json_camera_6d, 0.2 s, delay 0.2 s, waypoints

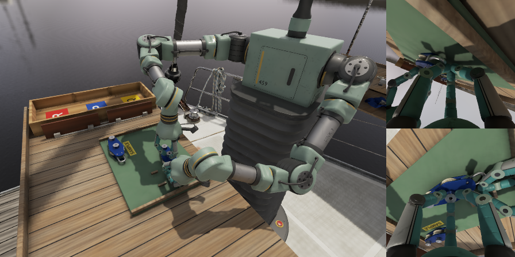R -91 92 819, -6 81 58, -50 47 -72, 19, tips 0 -17 146, 16 9 146, -14 9 147. L -84 161 769, -51 27 81, 3 95 -30, 0, tips 0 8 146, 6 -3 146, -7 -3 146. Base. Camera 1465, 5 -82 -57
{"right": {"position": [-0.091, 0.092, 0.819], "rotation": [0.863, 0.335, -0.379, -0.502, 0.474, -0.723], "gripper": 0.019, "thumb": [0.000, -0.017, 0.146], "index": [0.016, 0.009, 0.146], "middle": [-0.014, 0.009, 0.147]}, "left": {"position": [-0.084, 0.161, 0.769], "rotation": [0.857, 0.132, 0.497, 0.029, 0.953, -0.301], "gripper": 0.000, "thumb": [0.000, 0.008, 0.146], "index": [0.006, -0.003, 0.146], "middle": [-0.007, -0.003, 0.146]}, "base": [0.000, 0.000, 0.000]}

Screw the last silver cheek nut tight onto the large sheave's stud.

{"right": {"position": [-0.092, 0.097, 0.822], "rotation": [0.862, 0.335, -0.379, -0.502, 0.474, -0.723], "gripper": 0.005, "thumb": [0.000, -0.009, 0.143], "index": [0.007, 0.005, 0.142], "middle": [-0.002, 0.001, 0.140]}, "left": {"position": [-0.084, 0.161, 0.768], "rotation": [0.856, 0.134, 0.500, 0.028, 0.952, -0.303], "gripper": 0.000, "thumb": [0.000, 0.004, 0.145], "index": [0.003, 0.000, 0.144], "middle": [-0.003, 0.000, 0.144]}, "base": [0.000, 0.000, 0.000]}
